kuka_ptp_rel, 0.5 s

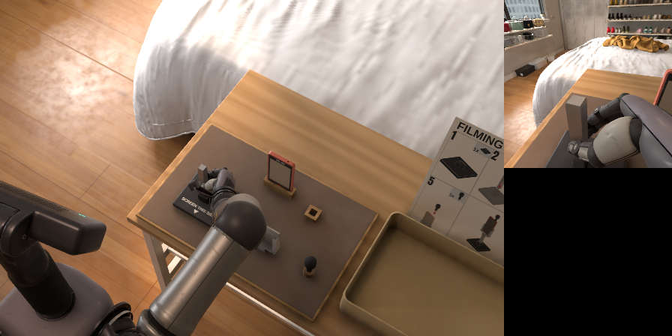R joints 118 8 22 103 142 -27 -125, 527 68 114, -4 75 -66, 100 0 -6, 11, tips 12 24 105, 16 48 106, 4 49 106, -10 42 103. Torso joints 755. Base. Camera -84 -505 1513, 43 30 -85, 57 -82 0

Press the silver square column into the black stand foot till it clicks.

PTP_REL {A1 0.06, A2 0.40, A3 0.38, A4 -0.09, A5 0.09, A6 0.53, A7 -0.38}
GRIP(0.0)
SET_thumb({thumb_x -1.3, thumb_y -0.2, thumb_z 0.6})
